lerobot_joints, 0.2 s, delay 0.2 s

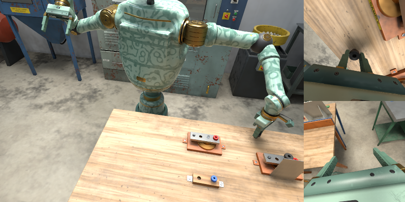R joints 0 65 59 143 -129 124 -26, 321 -373 408, 71 19 -68, 33 -94 8, 110. L joints 100 118 -126 91 -113 70 19, 137 660 39, 0 1 -100, 88 -47 0, 31. Torso joints 404. Base. Camera 912 454 750, -68 -34 -65, -46 89 2
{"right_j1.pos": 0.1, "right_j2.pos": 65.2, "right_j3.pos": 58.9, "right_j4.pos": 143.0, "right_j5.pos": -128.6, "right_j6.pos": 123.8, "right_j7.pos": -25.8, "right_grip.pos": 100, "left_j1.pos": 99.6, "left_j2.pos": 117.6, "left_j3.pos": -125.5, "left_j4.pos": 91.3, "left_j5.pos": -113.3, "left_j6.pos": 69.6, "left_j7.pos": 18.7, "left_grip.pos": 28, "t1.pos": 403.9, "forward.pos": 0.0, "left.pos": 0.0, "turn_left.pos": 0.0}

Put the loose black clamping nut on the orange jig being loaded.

{"right_j1.pos": -0.3, "right_j2.pos": 64.8, "right_j3.pos": 58.7, "right_j4.pos": 143.2, "right_j5.pos": -129.0, "right_j6.pos": 123.6, "right_j7.pos": -25.9, "right_grip.pos": 100, "left_j1.pos": 97.6, "left_j2.pos": 119.3, "left_j3.pos": -115.2, "left_j4.pos": 104.6, "left_j5.pos": -121.2, "left_j6.pos": 81.7, "left_j7.pos": 38.1, "left_grip.pos": 0, "t1.pos": 406.4, "forward.pos": 0.0, "left.pos": 0.1, "turn_left.pos": 0.0}
